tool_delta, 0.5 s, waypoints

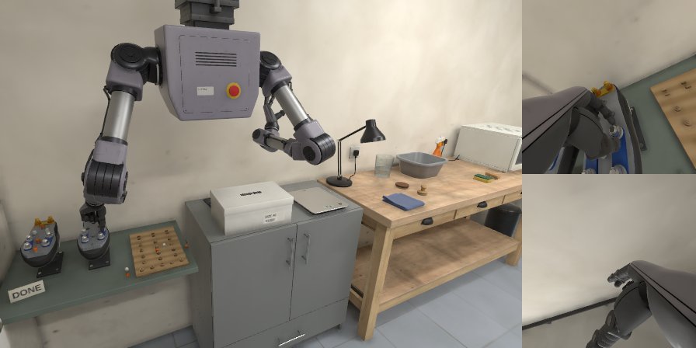R 104 149 1405, 64 -68 35, -73 -41 55, 96, tips 15 -12 123, 26 105 124, 5 106 125, -16 106 122, -40 102 103. L -620 623 1048, 1 100 0, 70 -1 -72, 11, tips 15 -28 124, 22 -65 126, 5 -43 74, -11 -40 66, -27 -37 59. Base. Camera 813, 1 34 94, 100 -3 0

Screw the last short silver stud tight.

R500500500t500500500 L501502500502500380501t500500500i500500500m500500499r500500500l500500500 B500500500
